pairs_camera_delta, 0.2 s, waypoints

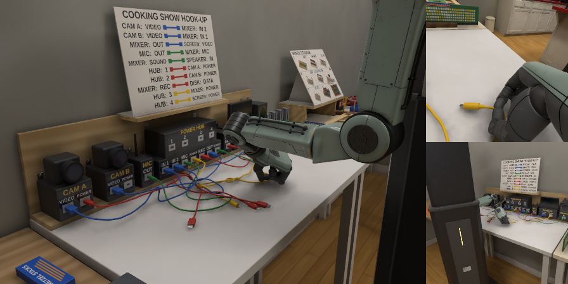R 180 122 1109, -4 76 65, 100 -3 9, 0, tips 22 49 128, 26 61 129, 8 54 76, -14 52 67. Base. Camera 426, -1 -96 -27

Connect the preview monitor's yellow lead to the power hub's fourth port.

position x=+0 y=+2 z=-1 rotation rx=-0.1 ry=+0.0 rz=+0.0 thumb thumb_x=+5 thumb_y=+22 thumb_z=-15 index index_x=+5 index_y=-20 index_z=-14 middle middle_x=+0 middle_y=+0 middle_z=+0 ring ring_x=+0 ring_y=+0 ring_z=+0 | base forward=+0 left=+0 turn_left=+0.1
